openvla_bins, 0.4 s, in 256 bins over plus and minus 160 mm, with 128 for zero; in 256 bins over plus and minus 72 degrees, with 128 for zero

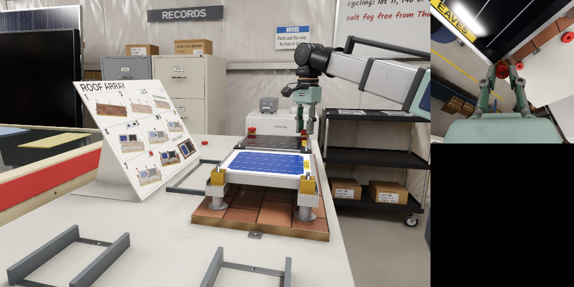R 287 -46 958, 0 98 22, -58 -18 79, 26. Base. Camera 1157, 0 -98 -22

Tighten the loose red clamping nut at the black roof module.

128 128 128 128 206 146 44 128 128 128
